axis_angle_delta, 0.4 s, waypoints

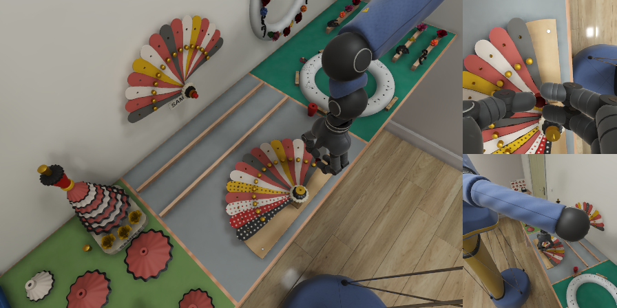R 486 -255 894, 1 -1 -100, -98 18 -2, 5, tips 0 -17 159, 15 9 159, -15 14 161. Base. Camera 377 166 1590, 40 -32 -86, -72 -69 -8

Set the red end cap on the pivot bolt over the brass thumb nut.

position: -0.7 9.8 -0.3; rotation: 0.21 -0.98 0.01 0.5; gripper: 0.0; thumb: 0.0 0.2 -0.1; index: 0.0 0.0 0.0; middle: 0.0 -0.4 -0.2
base: 0.0 0.0 0.0
